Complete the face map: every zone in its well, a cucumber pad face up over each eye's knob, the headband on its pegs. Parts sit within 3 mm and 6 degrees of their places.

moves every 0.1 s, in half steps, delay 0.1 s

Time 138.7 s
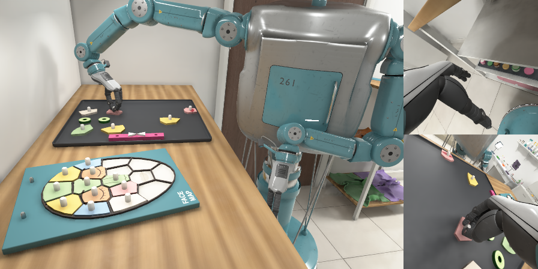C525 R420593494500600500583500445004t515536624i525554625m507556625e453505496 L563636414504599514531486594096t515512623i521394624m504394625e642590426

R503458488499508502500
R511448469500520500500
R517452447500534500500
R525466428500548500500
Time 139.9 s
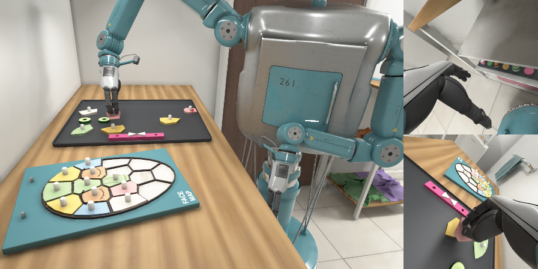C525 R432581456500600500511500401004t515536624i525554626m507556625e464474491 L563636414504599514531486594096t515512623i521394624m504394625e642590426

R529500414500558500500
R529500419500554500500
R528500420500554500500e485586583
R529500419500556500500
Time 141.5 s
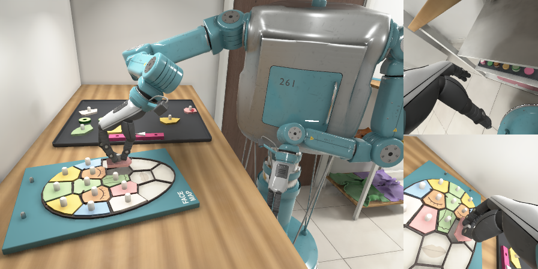C525 R455584387500600500400500492004t515536624i525554626m507556625e456541458 L563636414504599514531486594096t515512623i521394624m504394625e642590426

hold
R500502500499500502500
hold
R500500500
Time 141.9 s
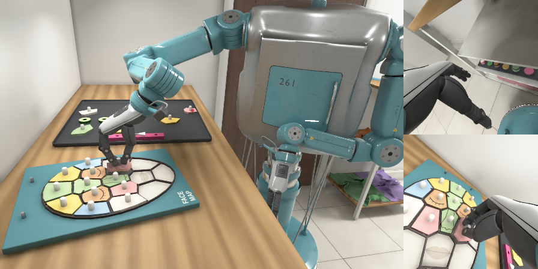C525 R455586386500600500400500495004t515536624i525554626m507556625e457542456 L563636414504599514531486594096t515512623i521394624m504394625e642590426

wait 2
R500502500
R500506500t502507498m499496498
R499510502
R499512502501502498500
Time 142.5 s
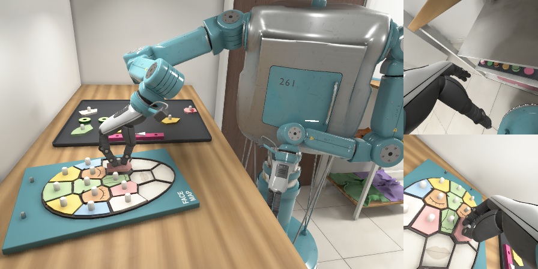C525 R455587386499600500400499495004t516536624i525554626m507556625e457543457 L563636414504599514531486594096t515512623i521394624m504394625e642590426

R498512499
R500512500
R500510500
hold
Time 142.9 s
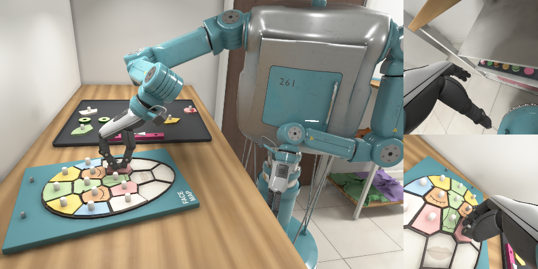C525 R455589386500600500400500496003t516536624i524554626m506555625e457543457 L563636414504599514531486594096t515512623i521394624m504394625e642590426

hold
R499498502t500507498m500498500
R499492502
R500486500
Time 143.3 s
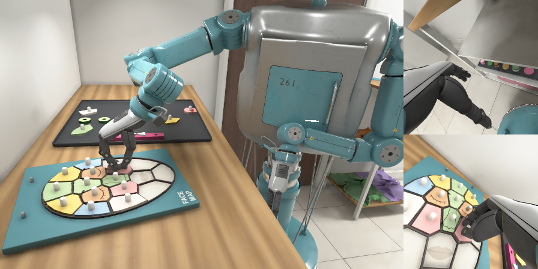C525 R455589386500600500400500495004t516536624i524554626m506555625e457543457 L563636414504599514531486594096t515512623i521394624m504394625e642590426

R500484500t500505499i499498499m500499499
hold
R500496500m500498499
hold
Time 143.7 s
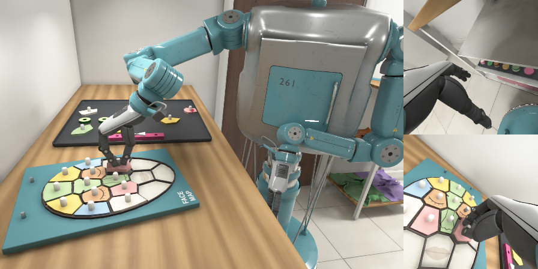C525 R455587386500600500400500496004t516536625i524554626m506555625e457543456 L563636414504599514531486594096t515512623i521394624m504394625e642590426

hold
hold
R500500500500496500500
R501500498500490500500
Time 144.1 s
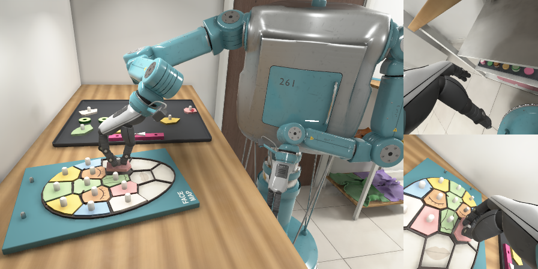C525 R455586386500600500400500496004t516536625i524555626m506555625e457543456 L563636414504599514531486594096t515512623i521394624m504394625e642590426

R503502499500486500500
R502506501500488500500
R500510500
R500510500500498500500
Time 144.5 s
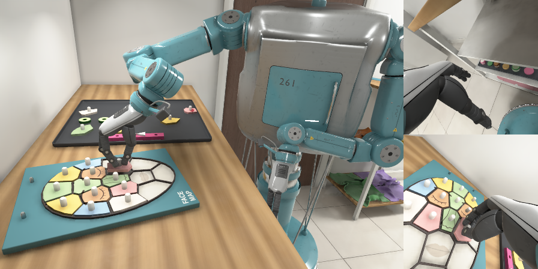C525 R455587386500600500401500488004t516536625i524555626m506555625e456542458 L563636414504599514531486594096t515512623i521394624m504394625e642590426

R501508498
R502506501
R502504501
R499502502
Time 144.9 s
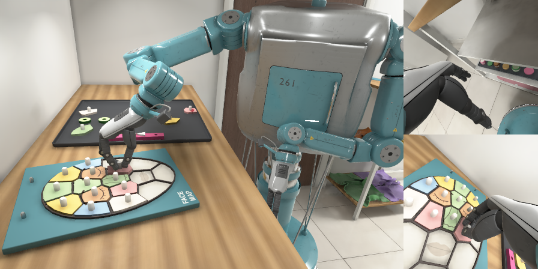C525 R456589386500600500401500487004t516536625i524555626m506555625e456543458 L563636414504599514531486594096t515512623i521394624m504394625e642590426

R497502501
R497504498
hold
R502502497t499505498
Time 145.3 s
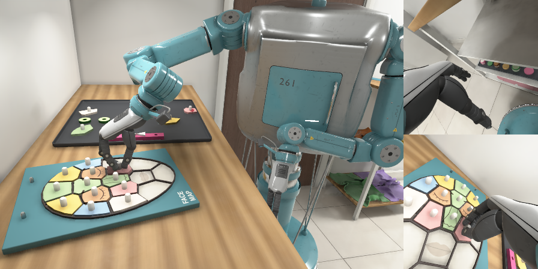C525 R455589386500600500401500487004t516536625i524555626m506555625e456543459 L563636414504599514531486594096t515512623i521394624m504394625e642590426

hold
R502502501
hold
hold
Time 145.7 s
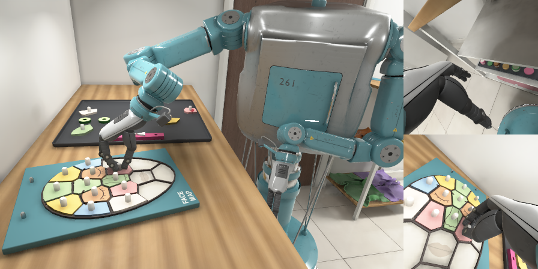C525 R455590386500600500401500487004t515536624i524555626m506555625e456543458 L563636414504599514531486594096t515512623i521394624m504394625e642590426

Rt500506499
Ri499496499
hold
Rt500504499i499497499m500498499
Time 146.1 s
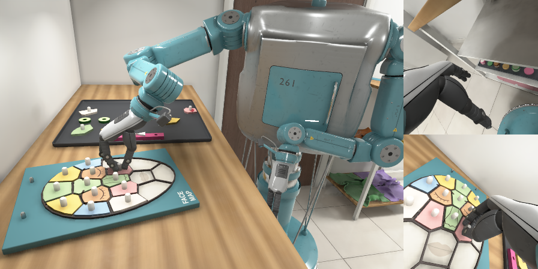C525 R456590386500600500401500487004t515536625i524554626m506556625e456543458 L563636414504599514531486594096t515512623i521394624m504394625e642590426

Rt500501500i500499500m500499500
R500498500t500499500i500501500m500501500
Rt500499500i500502500
Rt500498500i500502500m500502500
R500498500t500497500i500503500m500503500
R500494500t500494500i500507500m500507500
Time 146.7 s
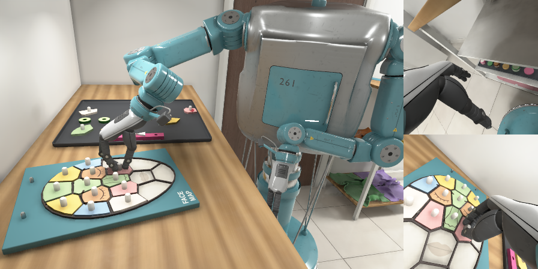C525 R456590386500600500401500487007t515535625i524557626m506557626e456543458 L563636414504599514531486594096t515512623i521394624m504394625e642590426

R500474500t500496500
R496456507500498500500m500503500
R479456536500492500500
R460468569500484500500
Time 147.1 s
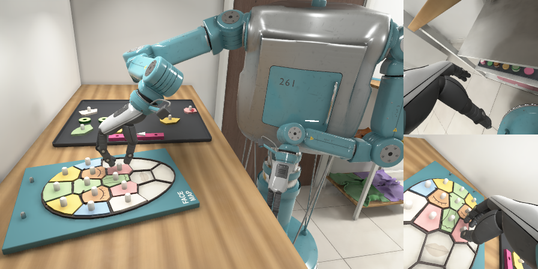C525 R455585386500600500401500486018t515530625i524563626m506563626e456541459 L563636414504599514531486594096t515512623i521394624m504394625e642590426

R448484592500480500500
R446494598500480500500
R446498598500480500500
R444498597500480500500
